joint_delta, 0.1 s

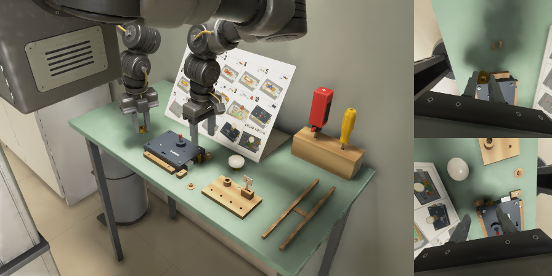R joints 74 8 -114 93 -65 -17 86, 430 -77 86, 0 0 -100, -100 3 0, 57. L joints 67 15 -112 106 -69 -29 70, 357 119 66, 0 0 -100, 94 -34 0, 23. Torso joints 923. Base. Camera -173 -649 659, 60 56 -57, 68 -74 0

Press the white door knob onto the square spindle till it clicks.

R499571489500531502440505 L523415521428478552520478 B500500500
